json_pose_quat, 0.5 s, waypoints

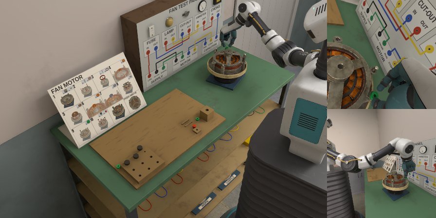R 571 -501 158, 0 0 -100, 87 49 0, 6, tips 15 31 124, 15 60 126, 7 44 74, -10 40 66, -21 39 60. Base. Camera -101 917 1098, 46 -58 -67, -80 -59 -4
{"arm": {"position": [0.571, -0.501, 0.158], "rotation": [0.001, -0.504, -0.863, 0.000], "gripper": 0.006, "thumb": [0.015, 0.031, 0.124], "index": [0.015, 0.060, 0.126], "middle": [0.007, 0.044, 0.074], "ring": [-0.010, 0.040, 0.066], "little": [-0.021, 0.039, 0.060]}, "base": [0.000, 0.000, 0.000]}

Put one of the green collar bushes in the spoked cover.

{"arm": {"position": [0.571, -0.502, 0.159], "gripper": 0.000, "thumb": [0.015, 0.037, 0.124], "index": [0.017, 0.051, 0.125], "middle": [0.007, 0.044, 0.075]}}
